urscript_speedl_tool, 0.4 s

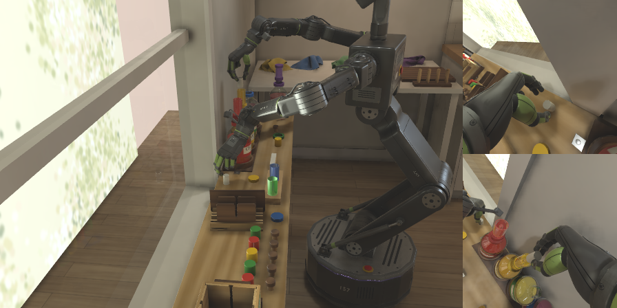R 17 486 1720, 1 100 -1, -96 1 -29, 15, tips 16 29 125, 23 60 125, 6 58 126, -10 43 56, -22 42 51. L -49 758 1437, -10 99 9, 68 0 73, 47, tips 15 -16 125, 24 -77 126, 6 -78 125, -10 -41 66, -21 -39 60. Base. Camera 825, -2 44 90, 100 4 0

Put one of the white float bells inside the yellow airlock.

speedl(in_tool([0.004, -0.002, 0.013, -0.04, -0.03, 0.01]), a=5) # right
rq_move(254) # right
set_thumb([0.000, -0.007, 0.002]) # right
set_index([0.002, 0.004, 0.001]) # right
set_middle([0.000, 0.000, 0.000]) # right
set_ring([0.000, 0.000, 0.000]) # right
set_little([0.000, 0.000, 0.000]) # right
speedl(in_tool([-0.001, 0.000, 0.024, 0.00, 0.00, 0.00]), a=5) # left
rq_move(150) # left
set_thumb([0.000, -0.012, 0.000]) # left
set_index([0.000, 0.012, 0.000]) # left
set_middle([0.000, 0.013, 0.000]) # left
set_ring([0.000, 0.000, 0.000]) # left
set_little([0.000, 0.000, 0.000]) # left
set_base([0.000, 0.000, 0.000])
